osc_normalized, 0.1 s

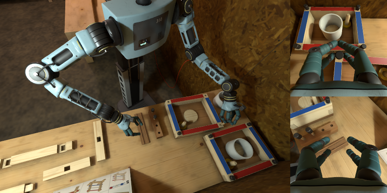R 382 -262 149, 53 47 -71, 65 -76 -1, 41, tips 18 -29 131, 19 28 131, -19 29 131, -19 -29 132. L 667 209 172, 68 -24 -69, -34 -94 0, 0, tips 19 4 131, 19 -9 131, -19 -15 131, -19 19 131. Base. Camera 571 -379 906, -39 32 -86, 58 81 4

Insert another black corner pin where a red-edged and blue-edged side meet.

[0.000, 0.000, 0.000, 0.000, 0.000, 0.000, 0.28, 0.000, 0.000, 0.000, 0.000, 0.000, 0.000, 0.000, 0.000, 0.000, 0.000, 0.000, 0.000, 0.005, -0.001, -0.007, 0.000, 0.000, 0.000, 1.00, 0.000, 0.000, 0.000, 0.000, 0.000, 0.000, 0.000, 0.000, 0.000, 0.000, 0.000, 0.000, 0.000, 0.000, 0.000]
